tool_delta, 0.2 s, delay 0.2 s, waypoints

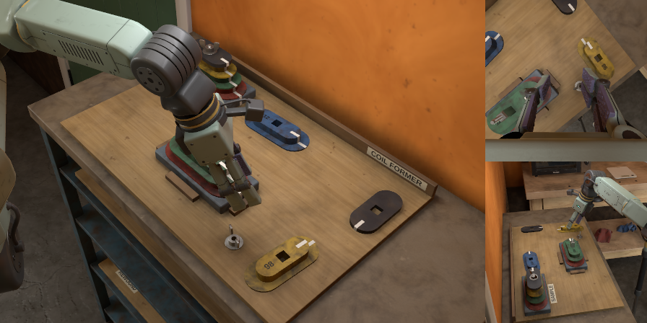R 2 627 603, 39 92 2, 3 1 -100, 56. Base. Camera 739, 0 69 72, 100 0 0

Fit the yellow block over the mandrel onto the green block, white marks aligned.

R526570533521499448500 B500500500
